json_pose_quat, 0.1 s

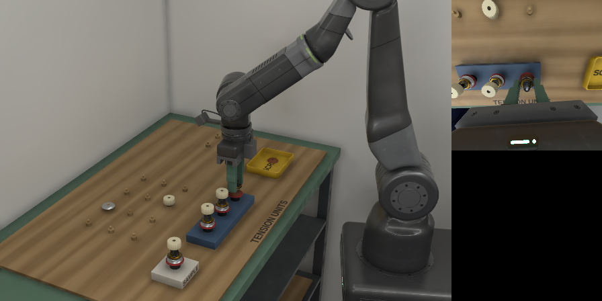R 426 -69 73, 0 0 -100, -25 -97 0, 29. Camera 285 1140 780, 12 -88 -46, -99 -14 0
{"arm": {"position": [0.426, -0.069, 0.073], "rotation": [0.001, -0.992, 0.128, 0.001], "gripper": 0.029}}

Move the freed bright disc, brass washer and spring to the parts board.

{"arm": {"position": [0.426, -0.069, 0.101], "gripper": 0.019}}
